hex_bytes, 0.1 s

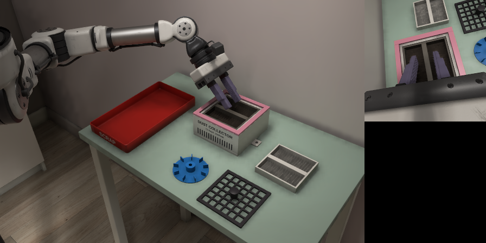R 104 569 822, 51 72 -47, -67 0 -74, 32. Base. Camera 674, -3 61 79, 100 5 0

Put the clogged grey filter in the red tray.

7E37FE81C800800800B4A800800800
